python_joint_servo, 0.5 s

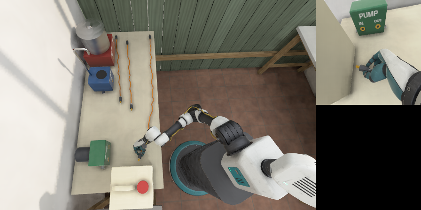R joints -10 37 112 34 -56 74, 445 -332 875, 27 62 -74, 72 -64 -28, 7, tips 15 31 124, 16 62 125, 6 43 67, -10 40 59, -22 40 54. Torso joints 396. Base. Camera 384 -223 2021, -18 -31 -93, -89 46 2
arm.servo_j([-0.172, 0.647, 1.955, 0.589, -0.983, 1.299])
arm.gripper.move(0.007)
arm.move_thumb(0.015, 0.031, 0.124)
arm.move_index(0.016, 0.062, 0.125)
arm.move_middle(0.006, 0.043, 0.067)
arm.move_ring(-0.010, 0.040, 0.059)
arm.move_little(-0.022, 0.040, 0.054)
torso.move(0.396)
base.move(0.000, 0.000, 0.000)

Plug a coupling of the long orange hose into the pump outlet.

arm.servo_j([0.029, 0.549, 1.771, 0.443, -1.115, 1.553])
arm.gripper.move(0.000)
arm.move_thumb(0.017, 0.049, 0.118)
arm.move_index(0.018, 0.045, 0.119)
arm.move_middle(0.006, 0.044, 0.063)
arm.move_ring(-0.010, 0.042, 0.056)
arm.move_little(-0.022, 0.041, 0.051)
